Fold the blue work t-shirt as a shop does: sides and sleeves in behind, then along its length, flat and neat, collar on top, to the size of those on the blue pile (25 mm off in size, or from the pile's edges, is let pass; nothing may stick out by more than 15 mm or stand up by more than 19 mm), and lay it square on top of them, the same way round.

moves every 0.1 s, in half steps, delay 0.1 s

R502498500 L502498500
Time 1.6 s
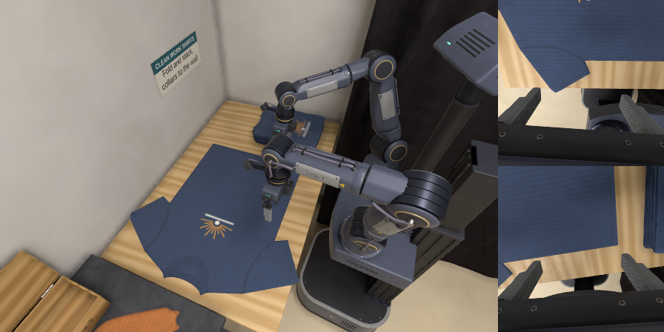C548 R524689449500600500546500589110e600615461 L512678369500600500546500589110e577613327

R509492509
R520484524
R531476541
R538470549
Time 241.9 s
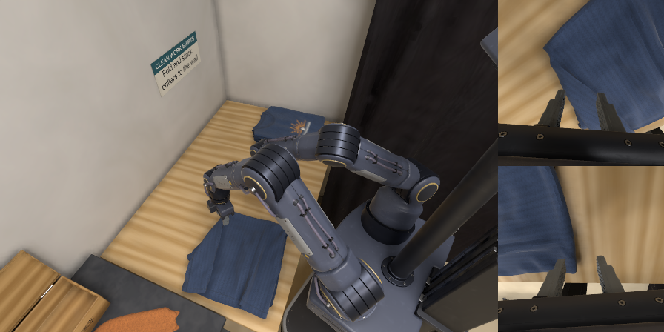C548 R509719401511597479542515589042e548615368 L465714380494600501550504414042e507601336

R499492508509510511500 L511492461499466508500
R498492506511510511500 L511492459502464500500
R496492506511510509500 L511494457504464496500
R494494506511510509500 L514494455504464494500
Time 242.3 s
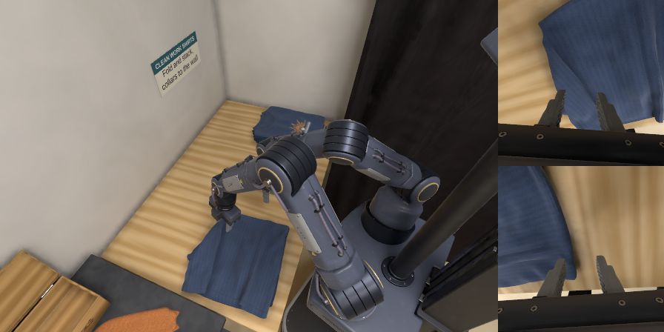C548 R508717404500599485548513587042e551611366 L466713371486599498571509430042e513597335

R490494505511510509500e504502474 L514494453505462492500e506488480
R490494505511510509500 L514494455505464492500
R487494507511510509500 L516494455506464494500
R487494507511510509500 L516494455506464494500
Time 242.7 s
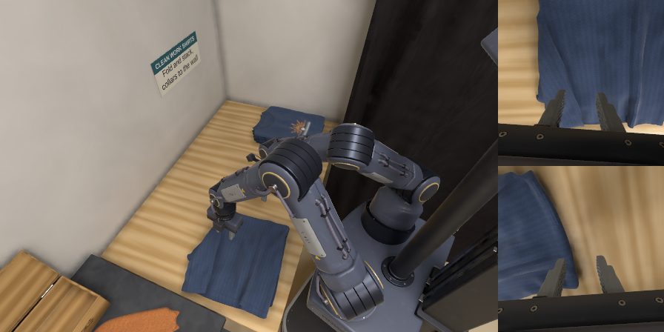C548 R506716405493599492553510584042e553611361 L468712363490600499586508449042e514594331

R485492507511508509500 L516494453504464494500
R483492507511510509500 L516496455505466492500
R481494507511510509500 L517496457505466492500
R481496507511508509500 L517496461504466494500
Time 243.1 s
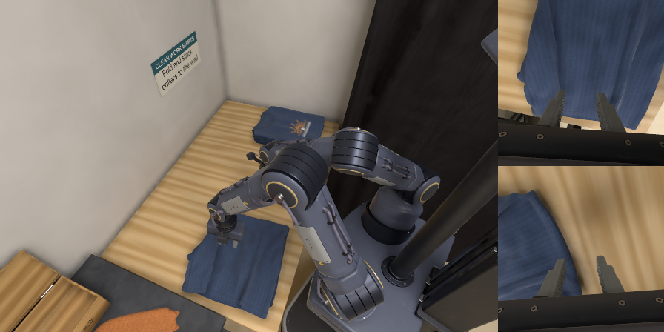C548 R503715406486599502559506580042e554611357 L472711352495600501597505476042e515591324

R479494506511508509500 L517498463504466494500
R479494506511508509500 L517498467504468494500
R477494506511508509500 L515498467504468496500
R477496506509508509500 L514498471502468498500
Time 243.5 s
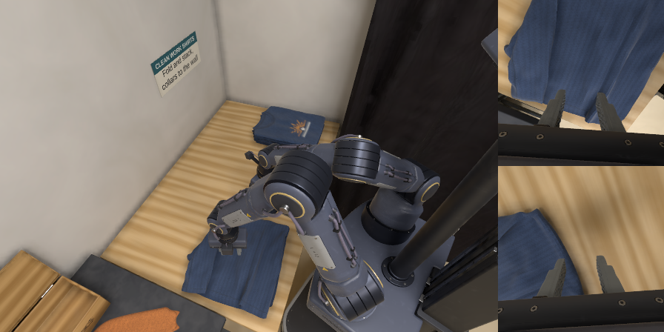C548 R498714408481597511564504577042e554613353 L475711344499600504600501501042e516589318

R478496504509508507500 L516498473502468500500
R478496504509508507500 L514498475502468500500
R478496502509508507500 L514500475502470500500
R478496502509508509500 L514500477500472500500
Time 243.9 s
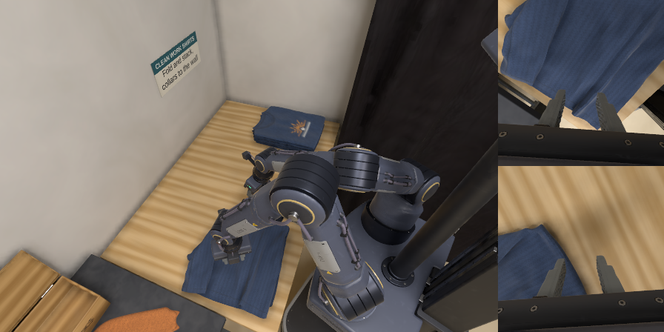C548 R493713409476595519568502573042e553617349 L477711338498600506597500524042e518587315

R476496502509508509500e494526473 L514500479500472502500
R476496502509508507500 L516500479500472502500
R478496500507506507500 L514502481502474500500
R478496500507506507500 L514502481502474500500e510496501
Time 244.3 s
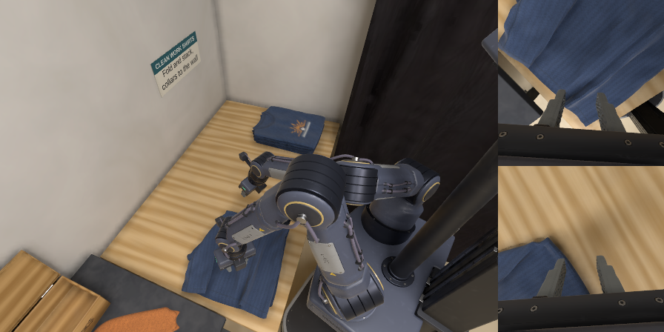C548 R487713409473592527572501569042e552622344 L480711334496600506590501543042e520586313

R478496500507506507500 L513500483500476500500
R478498500508506505500 L513500485500478502500
R478498500508506505500 L513500485502478500500
R484498499506504504500 L511500489502482500500
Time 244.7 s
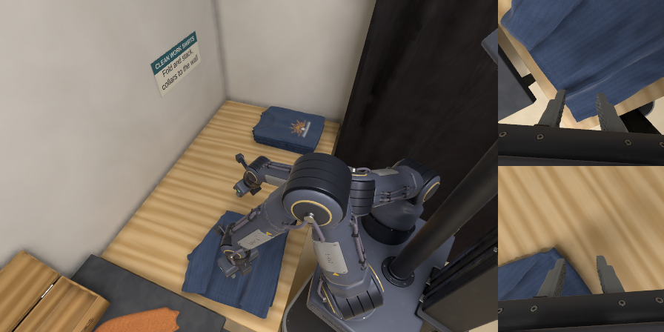C548 R482712409471590533575500566042e551626340 L482712330495600506581500559042e522586313

hold
hold
hold
hold
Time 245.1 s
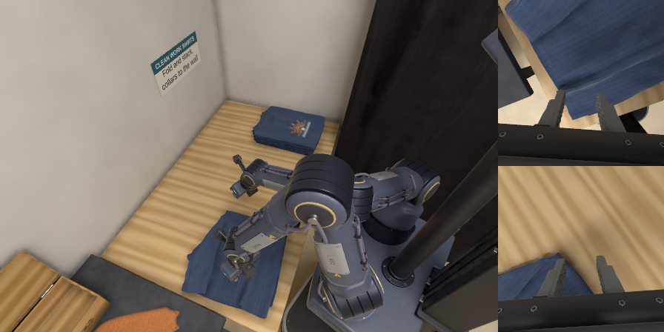C548 R480712409470588536576500565042e550629339 L483712329495600507576500565042e523585312

Re499492508
Re502470526
Re505454543
Re504452548
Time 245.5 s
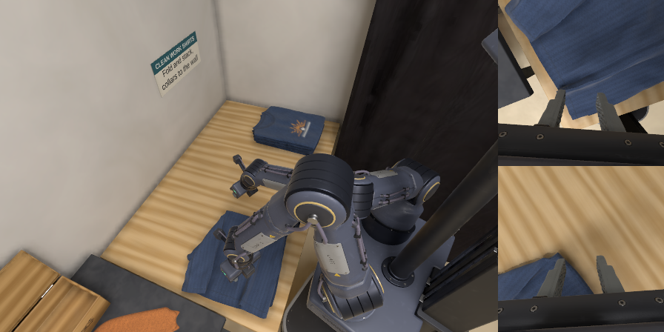C548 R480712409470588536576500565042e551626341 L483712329495600507576500565042e523585313

Re504458548
Re504464548
Re504468546
Re504472544
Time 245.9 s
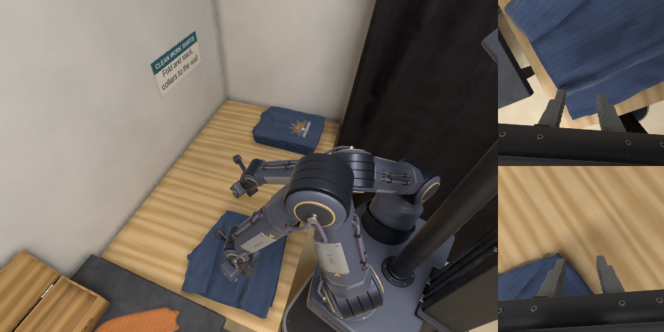C548 R480712409470588536576500565042e552617351 L483712329495600507576500565042e523585313

Re504476544
Re504478546
Re502480546
Re502482548
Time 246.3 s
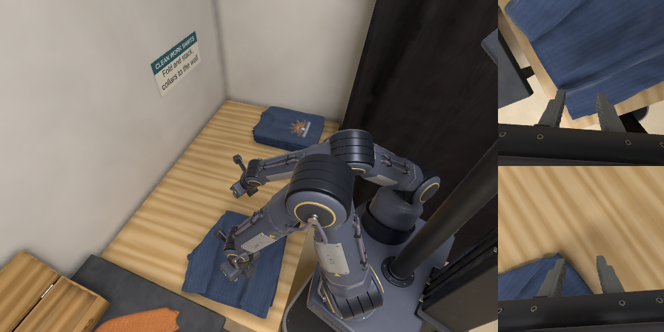C548 R480712409470588536576500565042e553612360 L483712329495600507576500565042e523585312

Re502486546
Re504488548
hold
Re501498518
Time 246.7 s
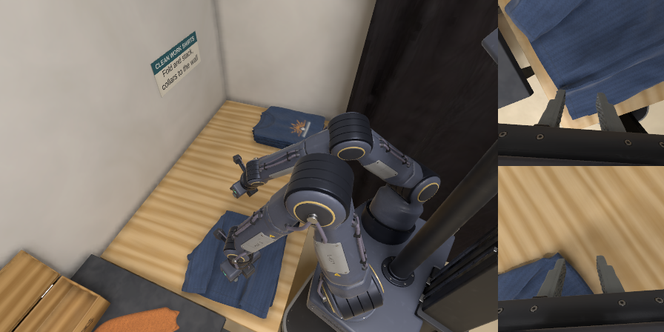C548 R480712409470588536576500565042e553608370 L483712329495600507576500565042e523585313

hold
hold
hold
B501499503
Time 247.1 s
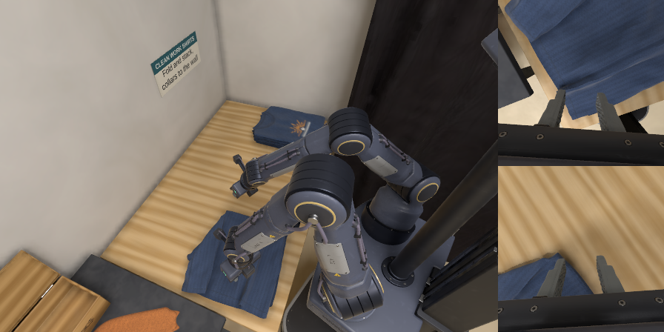C548 R480712409470588536576500565042e554608372 L483712329495600507576500565042e523585312

B502496512
B505492525
B508487539
B511483552
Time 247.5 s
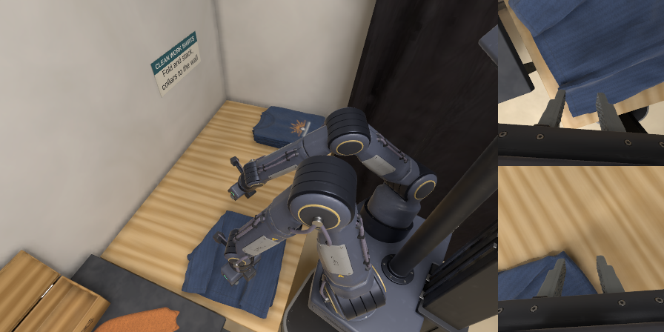C548 R476712405468588534573500569042e553608372 L484712326494600507573500568042e524585312

B512480561
B514478569
B516475576
B517475577
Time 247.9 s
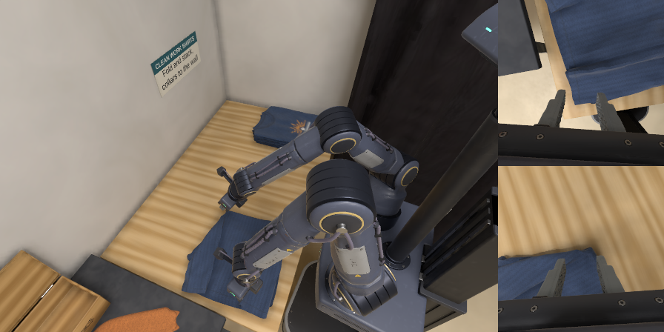C548 R466712393462588528559500581042e547608374 L487712316493600505559500580042e529585309

B517474580
B516476576
B515476573
B513479563
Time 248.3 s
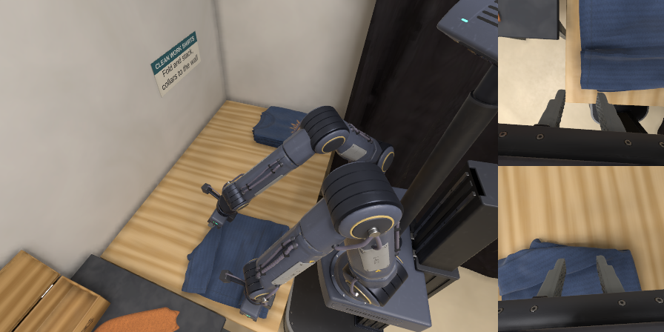C548 R456712375457588519540500592042e540608374 L494712305492600504540500592042e537585308

B511482555
B509486543
B506490531
B503495517
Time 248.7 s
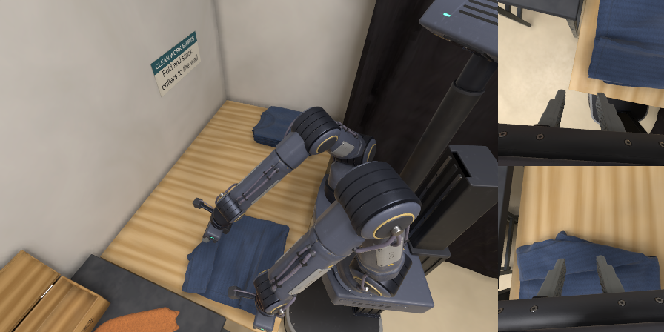C548 R452712362455588512526500597042e534608374 L500712299492600503526500597042e542585308

hold
hold
hold
hold
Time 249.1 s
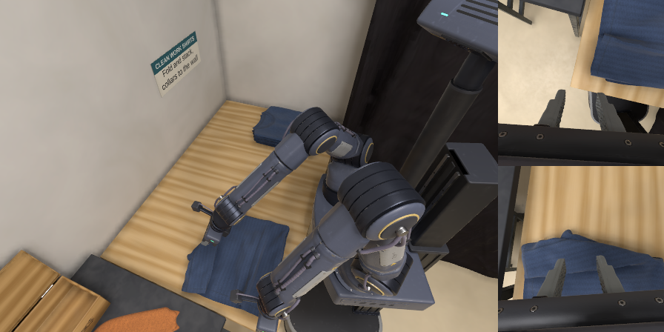C548 R452712360454588511524500597042e533608374 L501712298492600502524500597042e543585308

R498500496500500500497 L500502506500500500490
R495502488500500500497 L497506510
R490504479 L495510514502502500500
R484506473502500500500 L493514517502504498500
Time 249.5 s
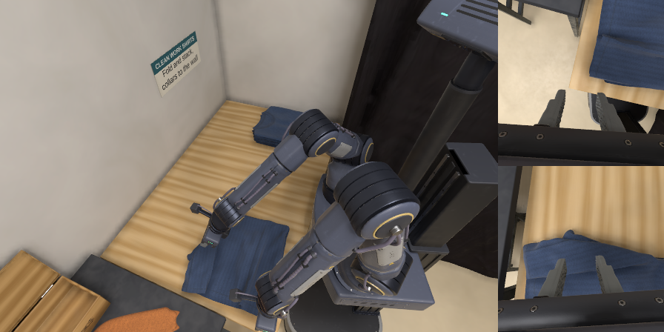C548 R451713359455588511524500597040e533609373 L501713299492600503524499597042e542586308

R481510466 L492520519502504498500
R479514464502498500500 L490524521504504498500
R477518460 L490528525504506500500
R475522458502498502500 L488530525504506498500
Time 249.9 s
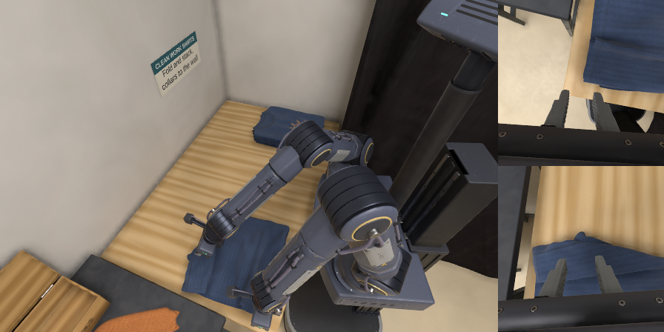C548 R446715351455588512523498597039e530614369 L498718303493600505527497596032e536588309

R473526458 L490532523504506498500
R473530456502500500500 L490534521504506498500
R473534458504500500500 L492536519504506498500
R475536460 L495538518506506498500
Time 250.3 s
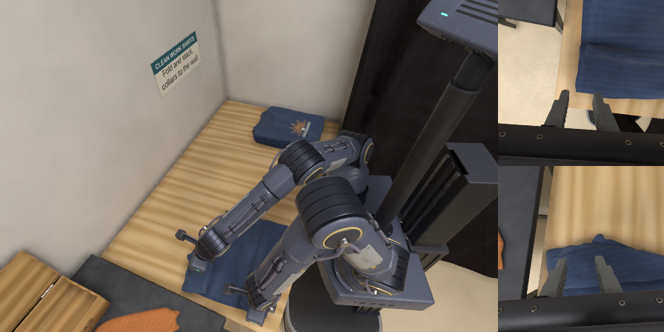C548 R441721343454588514523497597039e526624364 L496724307495600508531494595032e527593308

R475538464502498502500 L497540514506506498500
R477538466 L499540510504504498500
R478542468 L500538506
R480544472 L502536502502502500500
